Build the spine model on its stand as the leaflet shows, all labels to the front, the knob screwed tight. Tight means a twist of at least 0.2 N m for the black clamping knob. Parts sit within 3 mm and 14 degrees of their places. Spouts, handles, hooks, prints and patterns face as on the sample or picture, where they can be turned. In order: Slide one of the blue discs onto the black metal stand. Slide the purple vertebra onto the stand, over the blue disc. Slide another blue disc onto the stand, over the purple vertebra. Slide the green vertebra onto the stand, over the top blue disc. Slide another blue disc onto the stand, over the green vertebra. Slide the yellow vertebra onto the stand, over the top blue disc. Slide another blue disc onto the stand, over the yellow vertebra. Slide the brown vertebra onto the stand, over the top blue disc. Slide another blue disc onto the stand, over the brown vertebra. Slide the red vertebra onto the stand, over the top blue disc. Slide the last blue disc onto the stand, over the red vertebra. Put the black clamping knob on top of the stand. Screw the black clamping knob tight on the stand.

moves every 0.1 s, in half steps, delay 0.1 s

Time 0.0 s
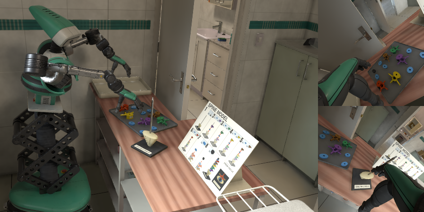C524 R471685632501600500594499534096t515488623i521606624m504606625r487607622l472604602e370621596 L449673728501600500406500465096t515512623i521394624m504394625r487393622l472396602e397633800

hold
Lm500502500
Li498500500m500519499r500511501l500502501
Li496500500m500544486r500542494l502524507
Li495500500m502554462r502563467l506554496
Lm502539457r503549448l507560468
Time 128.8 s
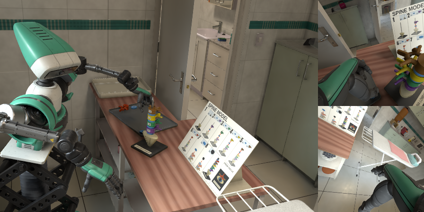C524 R463685472501600500600499501096t515488623i521606624m504606625r487607622l472604602e356621472 L494702667522593469420500441026t515481624i515424626m506456574r490460566l479461560e391657714

L487566513501438502500
L489566511502436499500
L491568512502436499500
L491568512501440502500e560526483
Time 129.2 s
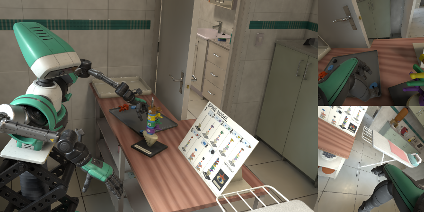C524 R463685472501600500600499501096t515488623i521606624m504606625r487607622l472604602e356621472 L492714670532593480448500414027t515482624i515424626m506456574r490460566l479461560e397660713

L495562509501448502500
L496552508502460499500
L495546507500478500500
L496536508
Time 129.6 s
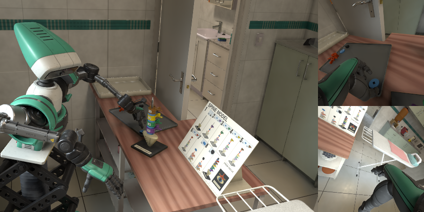C524 R463685472501600500600499501096t515488623i521606624m504606625r487607622l472604602e355621473 L491726672537593492479500402027t515482624i515424626m506456574r490460566l479461560e407666709

L498520504500498500500
hold
hold
hold
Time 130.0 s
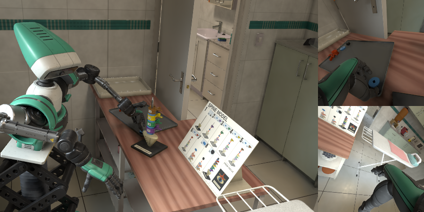C524 R463685472501600500600499501096t515488623i521606624m504606625r487607622l472604602e355621472 L491730673537593493481500402027t515482624i515424626m506456574r490460566l479461560e408667708

L500508503
L499520506500498500500
L501528507500496500500
L501530504500496500500
L500528503
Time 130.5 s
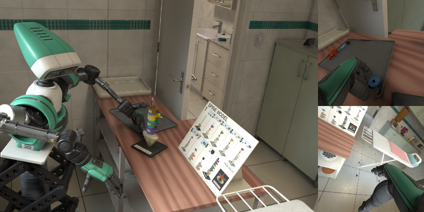C524 R462685472501600500600499501096t515488623i521606624m504606625r487607622l472604602e355621472 L491733674537593493482500402027t515482624i515424626m506456574r490460566l479461560e408668708

L498520501
L500510500
hold
hold
